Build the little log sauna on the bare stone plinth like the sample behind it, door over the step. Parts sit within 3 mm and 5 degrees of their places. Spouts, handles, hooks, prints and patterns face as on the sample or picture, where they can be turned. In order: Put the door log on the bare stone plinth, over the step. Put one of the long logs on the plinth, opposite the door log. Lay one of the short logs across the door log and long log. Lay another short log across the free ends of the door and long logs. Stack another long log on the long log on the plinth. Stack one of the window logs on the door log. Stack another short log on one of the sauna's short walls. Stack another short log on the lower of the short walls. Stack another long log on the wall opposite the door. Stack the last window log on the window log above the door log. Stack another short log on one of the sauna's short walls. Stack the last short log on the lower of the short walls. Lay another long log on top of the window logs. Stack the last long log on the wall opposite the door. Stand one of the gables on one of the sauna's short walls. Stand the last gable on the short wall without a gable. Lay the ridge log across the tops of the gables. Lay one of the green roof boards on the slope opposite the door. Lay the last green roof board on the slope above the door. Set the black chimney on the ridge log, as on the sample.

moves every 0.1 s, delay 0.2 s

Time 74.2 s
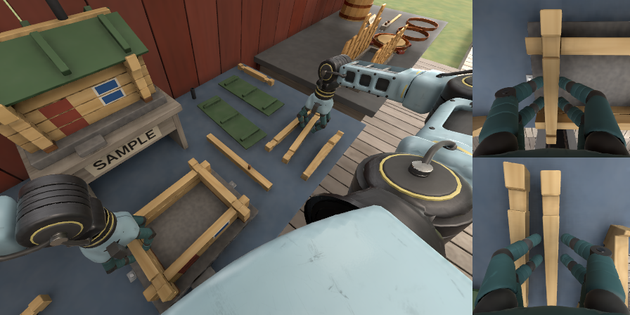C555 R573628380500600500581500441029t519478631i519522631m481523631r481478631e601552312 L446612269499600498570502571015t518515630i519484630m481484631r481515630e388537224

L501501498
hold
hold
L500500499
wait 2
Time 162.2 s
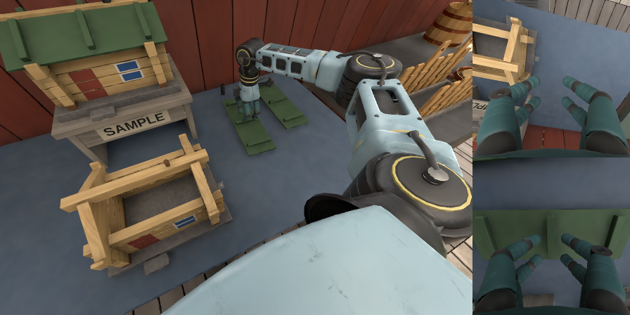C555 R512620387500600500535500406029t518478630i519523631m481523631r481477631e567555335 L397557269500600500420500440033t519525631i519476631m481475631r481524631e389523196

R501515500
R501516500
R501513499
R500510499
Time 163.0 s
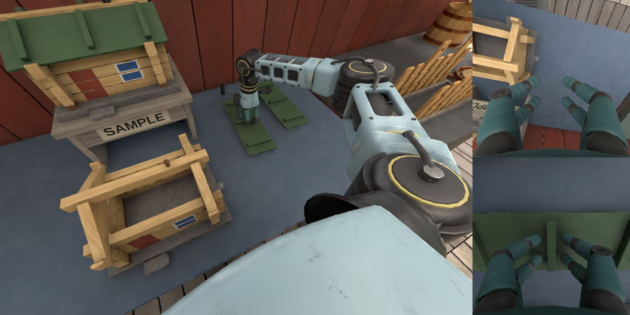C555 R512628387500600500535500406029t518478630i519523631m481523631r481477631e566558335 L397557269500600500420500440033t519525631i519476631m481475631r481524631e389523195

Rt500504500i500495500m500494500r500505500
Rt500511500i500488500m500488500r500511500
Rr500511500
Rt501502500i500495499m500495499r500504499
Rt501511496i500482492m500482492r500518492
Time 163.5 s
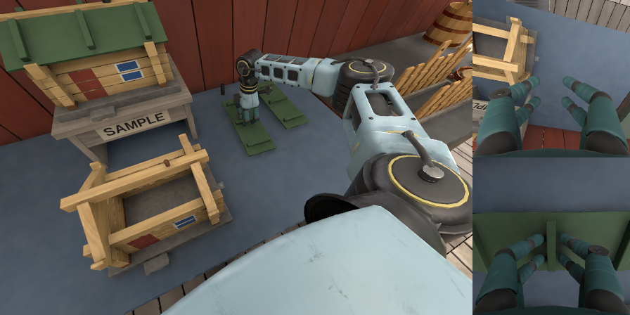C555 R512628387500600500535500406017t518484631i519516631m481516631r481483631e566558335 L397557269500600500420500440033t519525631i519476631m481475631r481524631e389523196

Rt500521489i500468480m500468480r500532481
R501498499t500528483i500461471m500460471r500540471
R501494499
R500487499r500538472
R500473499t500525485
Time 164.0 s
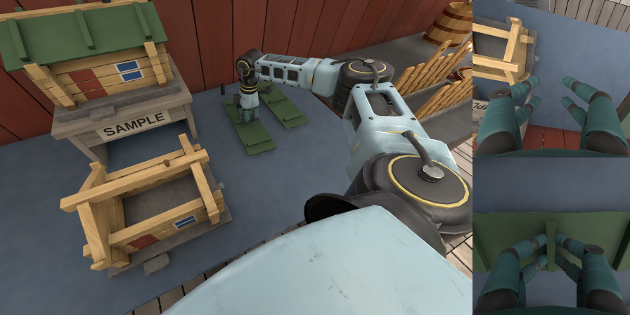C555 R512628387500600500535500406008t519488630i519511630m481512630r481488630e566558335 L397557269500600500420500440033t519525631i519476631m481475631r481524631e389523195

R498459499500501500500m500462471
R493451498499505499500
R485450496497511498500
R473453490494522496500
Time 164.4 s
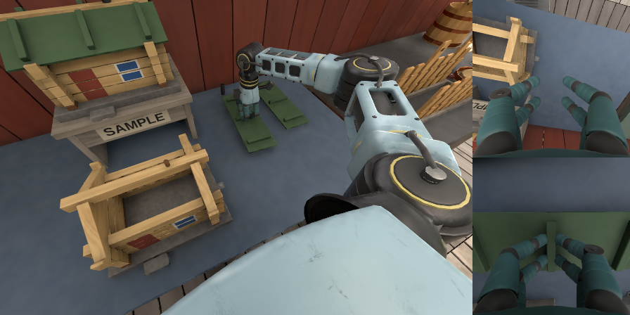C555 R512621387500600500534500406007t519488629i519512630m481511630r481488630e567556335 L397557269500600500420500440033t519525631i519476631m481475631r481524631e389523195

R464456481491532493500
R459456466489542490500
R460455453488549487500
R464455441489553484500e469481502
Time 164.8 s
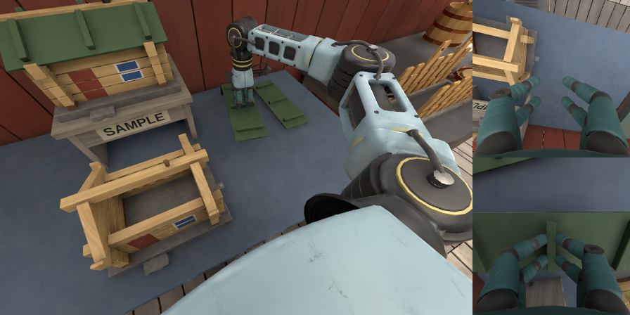C555 R505606385503600494515494401007t519488629i519512630m481511630r481488630e561551336 L397557269500600500420500440033t519525631i519476631m481475631r481524631e389523195

R467457434489554481500e472476500
R467461431490553479500e472470498
R464465430491552477500e469467495
R459470432492546478500e463472494
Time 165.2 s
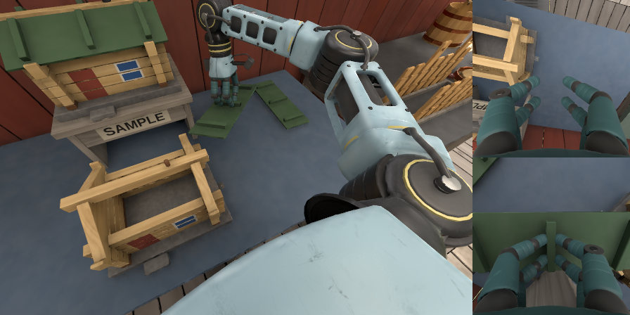C555 R493592368511597479460485410007t519488629i519512630m481511630r481488630e551545337 L397557269500600500420500440033t519525631i519476631m481475631r481524631e389523195

R453475434494539480500e457473491
R445481438495527485500e451481488
R439486442497518490500e444486485
R433492448
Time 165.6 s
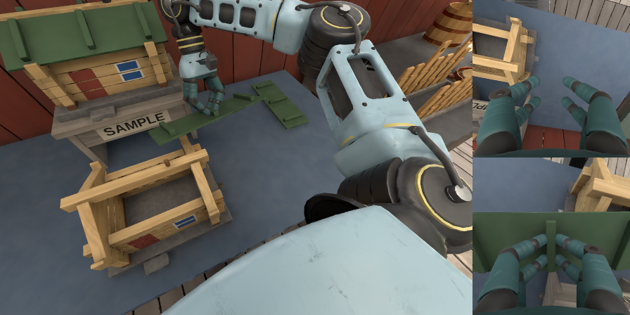C555 R481582347518591463418494444007t519488629i519512630m481511630r481488630e541536336 L397557269500600500420500440033t519525631i519476631m481475631r481524631e389523196

R429496455
R430501463
R436504470
R452509476
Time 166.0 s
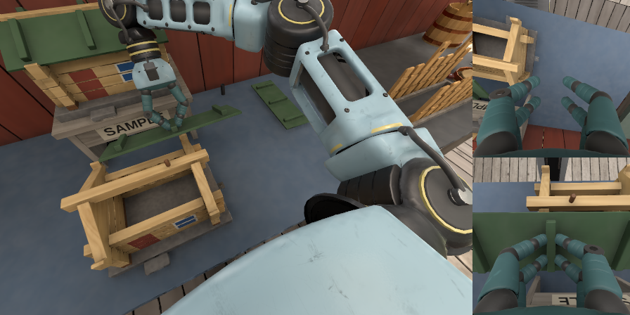C555 R460578330521588458410501457007t519488629i519512630m481511630r481488630e522532330 L397557269500600500420500440033t519525631i519476631m481475631r481524631e389523196

R469512481
R485514487
R496513491
R501509495
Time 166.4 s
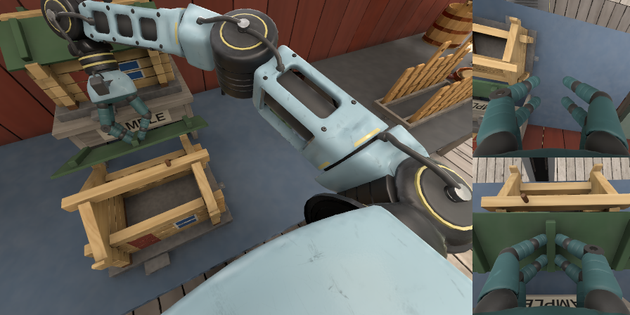C555 R443580321521588458409501457007t519488629i519512630m481511630r481488630e505536320 L397557269500600500420500440033t519525631i519476631m481475631r481524631e390523196

hold
hold
hold
hold
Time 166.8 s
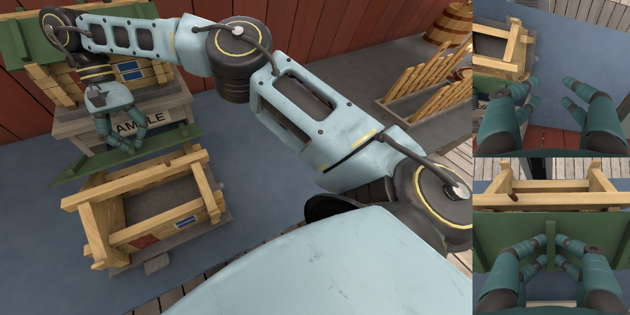C555 R441584319520588458409500457007t519488629i519512630m481511630r481488630e504537320 L397557269500600500420500440033t519525631i519476631m481475631r481524631e389523196

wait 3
R502500500
R503500500
hold
hold
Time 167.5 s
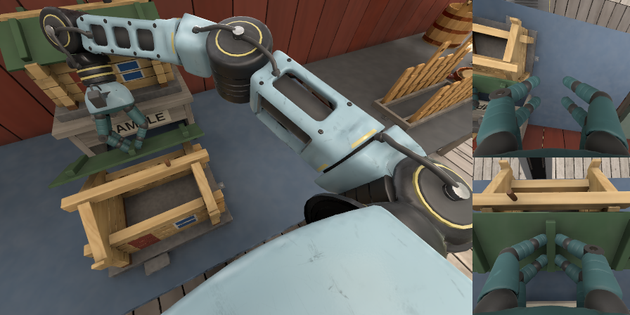C555 R441584319520588458409500458007t519488629i519512630m481511630r481488630e504537320 L397557269500600500420500440033t519525631i519476631m481475631r481524631e389523196

hold
hold
R503501499
R504503497499500501500
R505507496
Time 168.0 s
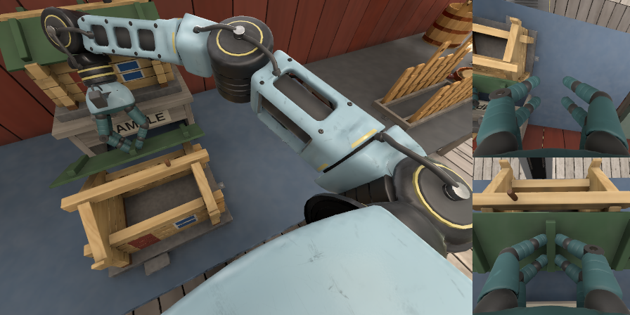C555 R441584319520588458409500458007t519488629i519512630m481511630r481488630e504537320 L397557269500600500420500440033t519525631i519476631m481475631r481524631e389523196

R506509495499501502500
R506510494
R505509495
R504509495
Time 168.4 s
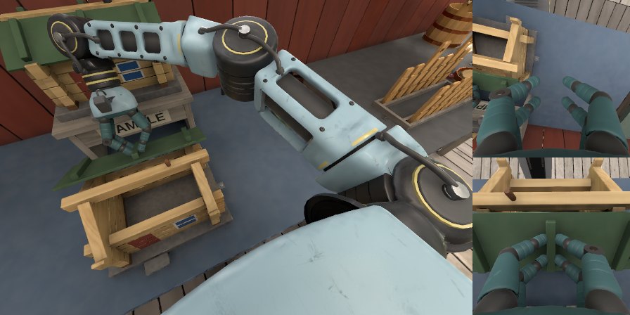C555 R442587318519588457409499458007t519488629i519512630m481511630r481488630e506538322 L397557269500600500420500440033t519525631i519476631m481475631r481524631e389523196

R504508495
R503507496
R503505498
Rt499524486i501462471m501461471r501538472
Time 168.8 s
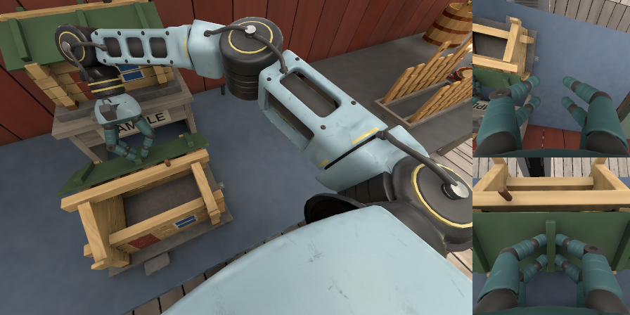C555 R443590317518588457409498458007t519488629i519512630m481511630r481488630e508539324 L397557269500600500420500440033t519525631i519476631m481475631r481524631e389523196

Ri501462471m501462471r501538472
Ri501462471m501462471r501538472
Ri501462471m501462471r501538472
R501500500i501462471m501461471r501538472
Ri501462471m501461471r501538472
Ri501462471m501461471r501538472
Ri501462471m501462471r501538472
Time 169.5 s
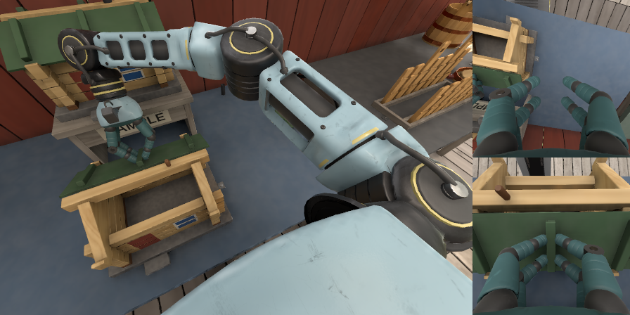C555 R443591316518588457409498458007t518488629i519511630m481511630r481488630e509539324 L397557269500600500420500440033t519525631i519476631m481475631r481524631e389523196

Ri501462471m501462471r501538472
Ri501462471m501462471r501538472
R500499499i501462471m501461471r501538472
Ri501462471m501461471r501538472
R500500499i501462471m501462471r501538472
Ri501462471m501461471r501538472
Ri501462471m501461471r501538472
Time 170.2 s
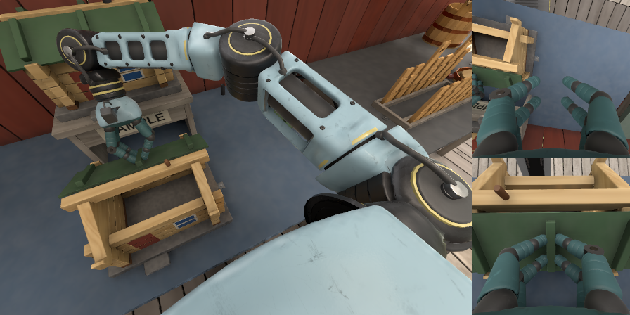C555 R443591316518588457409498458007t518488629i519511630m481511630r481488630e508539324 L397557269500600500420500440033t519525631i519476631m481475631r481524631e389523196

Ri501462471m501461471r501538472
Ri501462471m501461470r501538472
Ri501462471m501461470r501538472
Rt500519490i501469480m501469480r501530481
Rt500507497i500488495m500488495r500511495
R502499500t500499500i500501500m500501500r500499500
Rt500497500i500503500m500503500r500497500
R502499500t500495500i500505500m500505500r500495500
R501496501t500491501i500509500m500509500r500491500
R501491504i500509500m500509500
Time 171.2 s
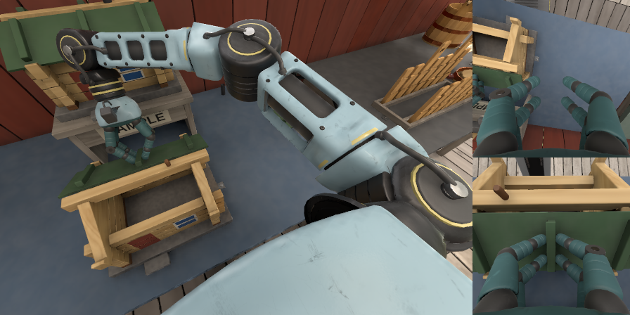C555 R443591316518588457409498458013t518485630i519514630m481514630r481485630e508539324 L397557269500600500420500440033t519525631i519476631m481475631r481524631e389523196

R502481511500498501500i500506501m500506501r500494501
R506475519501495503500
R517478526502490506500r500499501
R531487531503485509500
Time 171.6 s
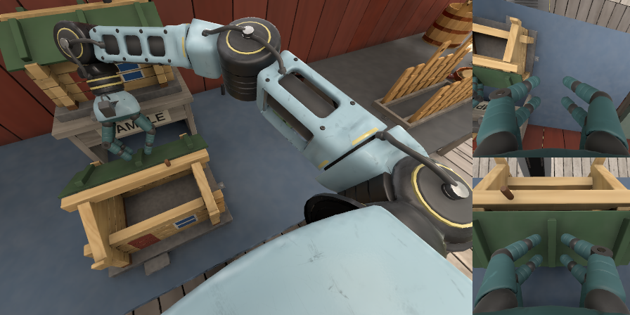C555 R443587318518588457410498457029t518477631i519523631m481523631r481478630e508538323 L397557269500600500420500440033t519525631i519476631m481475631r481524631e389523196

R547498536504478513500
R558506540505473515500
R565511542506469516500
R568513543507468515500
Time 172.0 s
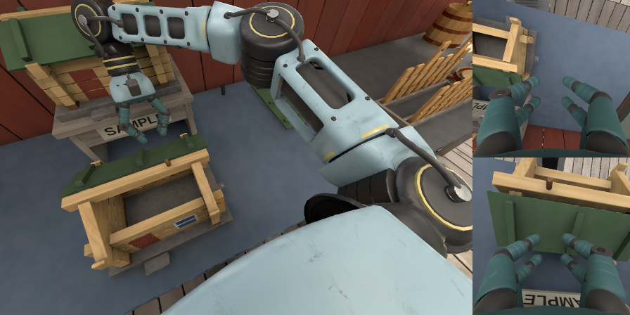C555 R452584329515592463419490442030t518477631i519523631m481523631r481477631e515535327 L397557269500600500420500440033t519525631i519476631m481475631r481524631e389523196

R569513543507467514500
R569513544508466513500
R570514544508466512500e565506503
R570514544509465511500
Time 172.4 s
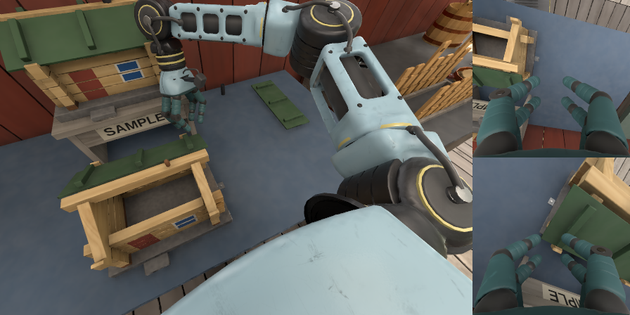C555 R473588343510596474446483417030t518477631i519523631m481523631r481477631e538535335 L397557269500600500420500440033t519525631i519476631m481475631r481524631e389523195

R570514544510465509500
R569514544510466508500
R569514544510467507500
R569514544509470506500
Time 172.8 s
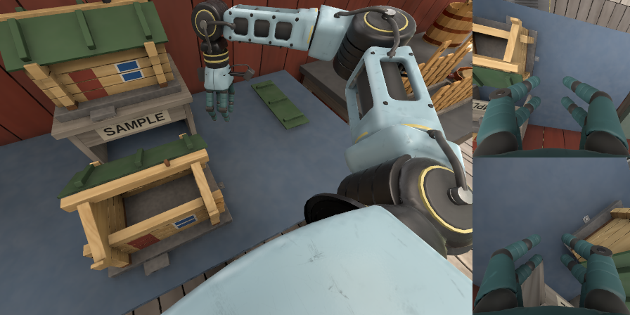C555 R494592358505599487484488402030t518477631i519523631m481523631r481477631e560538335 L397557269500600500420500440033t519525631i519476631m481475631r481524631e389523196

R569514544508475504500
R569514544507481502500
R569515545505488501500
R569515545
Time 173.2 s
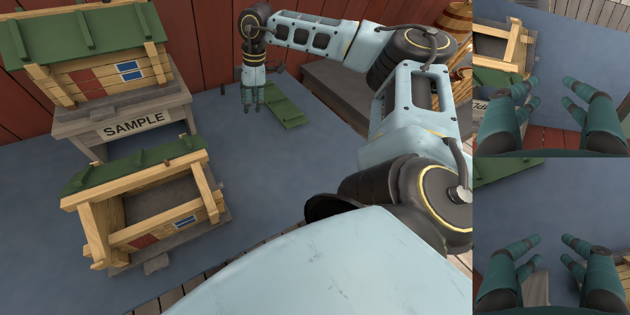C555 R516597373500600497516497401030t518477631i519523631m481523631r481477631e577543331 L397557269500600500420500440033t519525631i519476631m481475631r481524631e389523196

R569514546
R568514545e502502499
R567514544
R564515542
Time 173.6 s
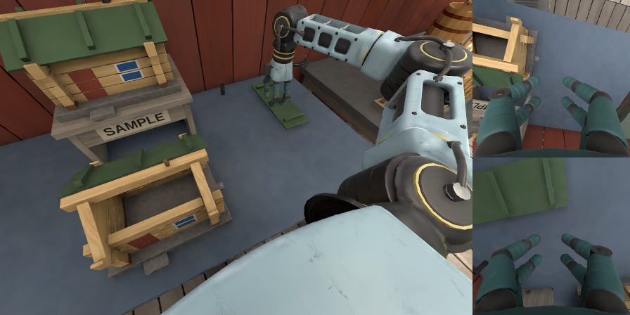C555 R537602387499600499524500403030t518477631i519523631m481523631r481477631e584546327 L397557269500600500420500440033t519525631i519476631m481475631r481524631e389523196

R555520536
R544526529
R529533519
R517535511
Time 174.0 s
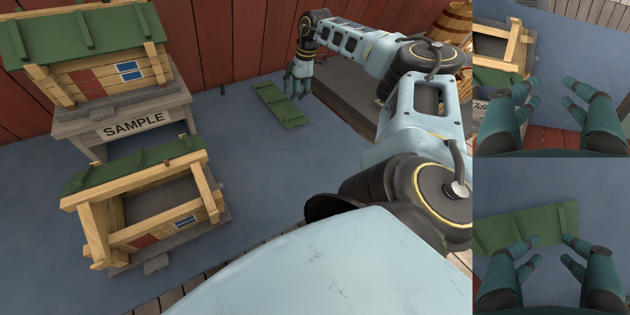C555 R557608401499600499524499403030t518477631i519523631m481523631r481477631e583547328 L397557269500600500420500440033t519525631i519476631m481475631r481524631e388523196

R508529505
R503519502501500499500
R501510500
hold
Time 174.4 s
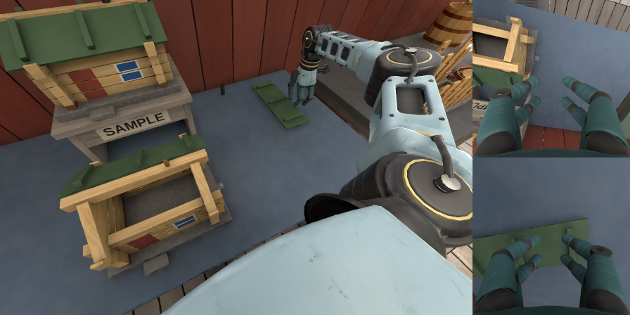C555 R563618405499600499524500403030t518477631i519523631m481523631r481477631e579550330 L397557269500600500420500440033t519525631i519476631m481475631r481524631e388523195

hold
hold
hold
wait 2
R498498498
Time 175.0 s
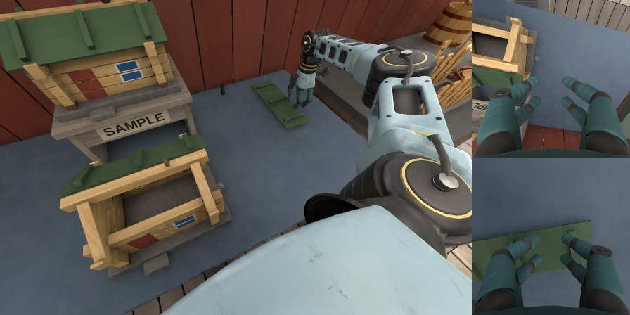C555 R563620405500600500524500403030t518477631i519523631m481523631r481477631e578551331 L397557269500600500420500440033t519525631i519476631m481475631r481524631e389523196

hold
R498498497
hold
hold
hold
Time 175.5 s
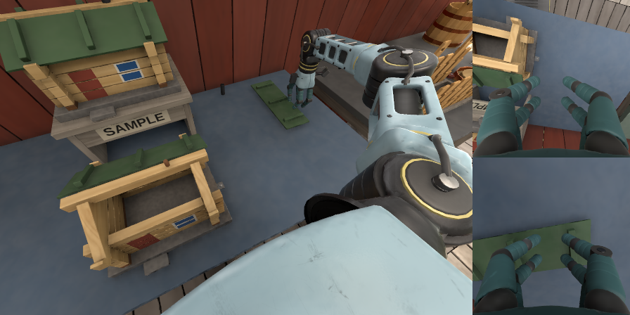C555 R562620405500600500524500403030t518477631i519523631m481523631r481477631e578551331 L397557269500600500420500440033t519525631i519476631m481475631r481524631e389523196

R500499499
B498493508
B496481525
B493467543
B492459552
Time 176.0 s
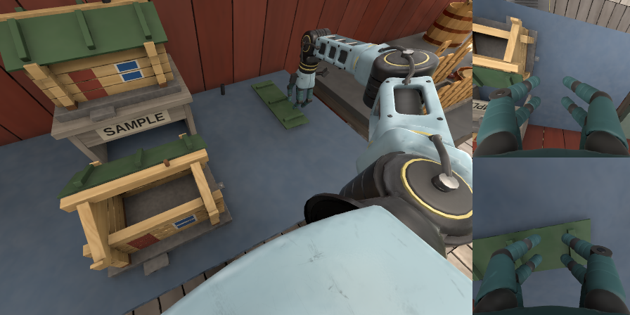C555 R562620405500600500524500403030t518477631i519523631m481523631r481477631e579551331 L397557269500600500420500440033t519525631i519476631m481475631r481524631e389523196

B492459549
B494469538
B497485519
hold
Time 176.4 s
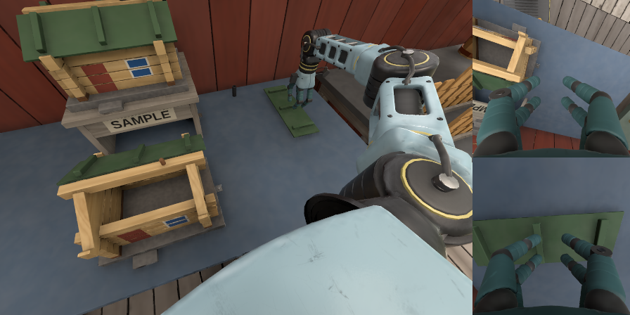C555 R562620405500600500524500403030t518477631i519523631m481523631r481477631e578551331 L397557269500600500420500440033t519525631i519476631m481475631r481524631e388523196

hold
hold
hold
hold
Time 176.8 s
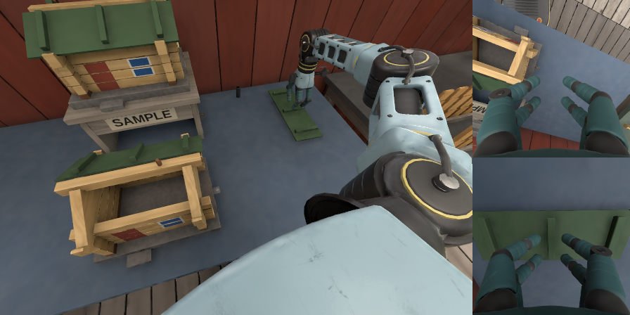C555 R562619404500600500524500403030t518477631i519523631m481523631r481477631e579551330 L396557269500600500420500440033t519525631i519476631m481475631r481524631e389524195

hold
hold
hold
hold
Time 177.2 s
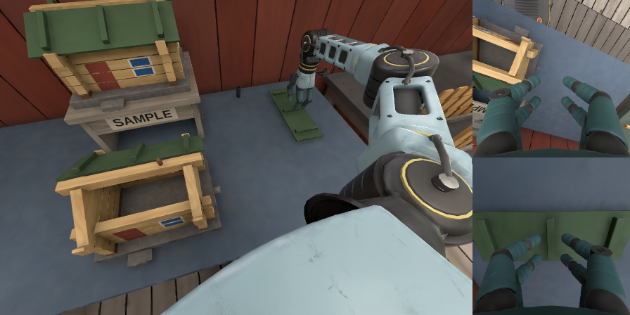C555 R562620404500600500524500403030t518477631i519523631m481523631r481477631e578551330 L397557269500600500420500440033t519525631i519476631m481475631r481524631e388523195

hold
hold
hold
hold
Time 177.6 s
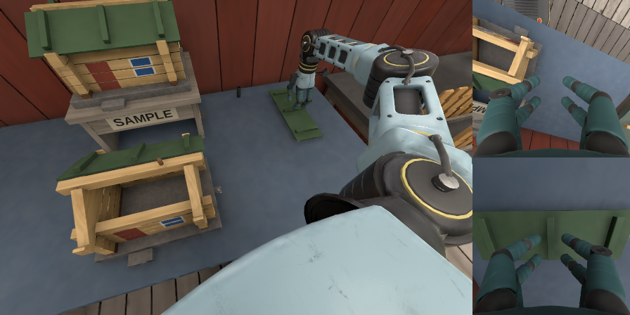C555 R562620405500600500524500403030t518477631i519523631m481523631r481477631e578551331 L397557269500600500420500440033t519525631i519476631m481475631r481524631e389523196

hold
R499501499
R499504499
R499509499
R499513499
R499516499
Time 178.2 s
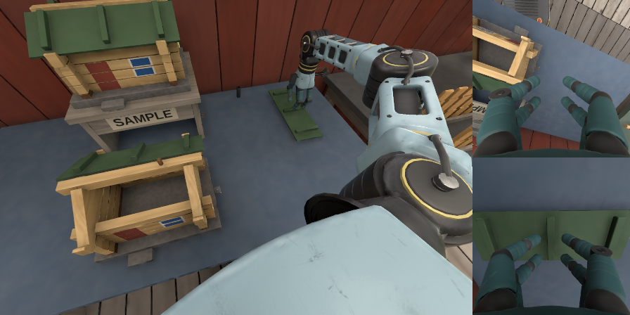C555 R562620405500600500524500403030t518477631i519523631m481523631r481477631e578551331 L397557269500600500420500440033t519525631i519476631m481475631r481524631e389523196

R500516499
R500513499
R500509499
hold
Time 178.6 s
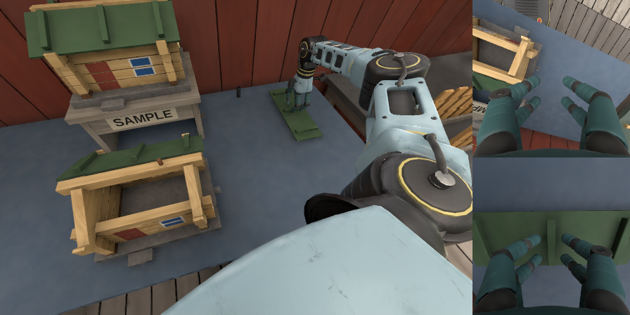C555 R562625405500600500524500403030t518477631i519523631m481523631r481477631e577553331 L397557269500600500420500440033t519525631i519476631m481475631r481524631e389523196

hold
hold
hold
Rt501511501i500488500m500487500r500512500
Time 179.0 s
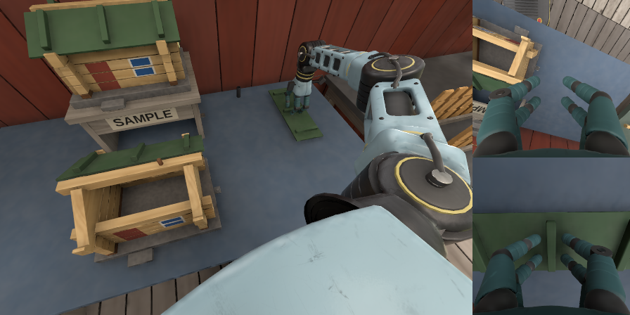C555 R562628405500600500524500403030t518477631i519523631m481523631r481477631e576554331 L397557269500600500420500440033t519525631i519476631m481475631r481524631e389523196

hold
Rt500511500i500489500r500511500
Rt500508497i500487495m500487495r500513495
Rt500517491i500473485m500472484r500527485
Rt500524485i500464475m500463474r500536475
